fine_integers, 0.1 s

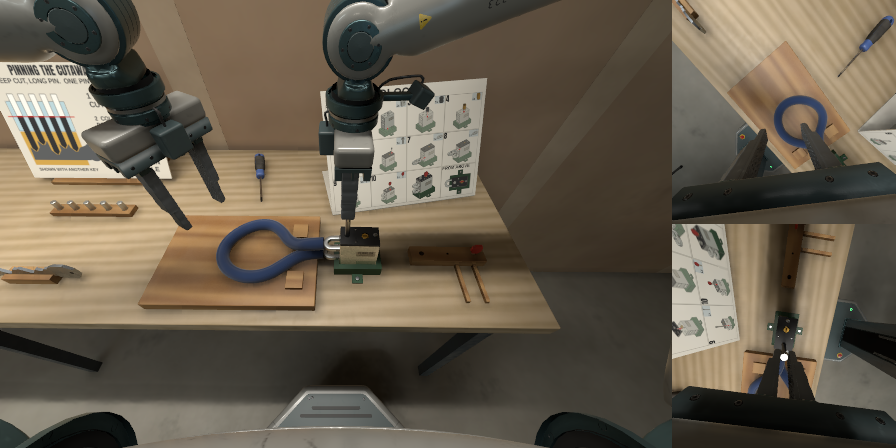R 448 -20 184, 0 0 -100, -100 1 0, 14. L 431 233 203, 0 0 -100, 86 -51 0, 62. Base. Head 0 50. Camera 132 1 518, 64 0 -77, 0 -100 0
44755,-2049,18364,-22080,22325,23,1381,43137,23275,20250,27300,15497,18,6193,0,0,0,2,8726

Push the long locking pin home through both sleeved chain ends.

44763,-2052,17786,-22082,22330,23,0,43145,23262,20251,27302,15497,20,6193,-1,-1,-1,4,8726
